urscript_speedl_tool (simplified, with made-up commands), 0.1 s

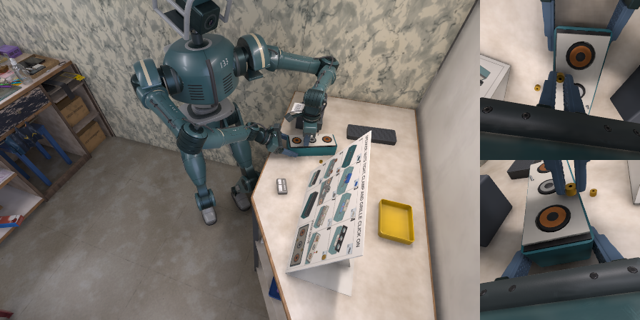R 186 813 800, 88 48 -1, -1 0 -100, 80. L 230 754 772, 0 100 0, 18 0 98, 12. Base. Camera 830, -4 74 67, 100 6 0

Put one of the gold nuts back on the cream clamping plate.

right: speedl(in_tool([0.000, 0.000, 0.000, 0.00, 0.00, 0.00]), a=5)
right: rq_move(93)
left: speedl(in_tool([-0.003, 0.009, 0.000, 0.01, -0.01, 2.22]), a=5)
left: rq_move(235)
set_base([0.000, 0.000, 0.00])
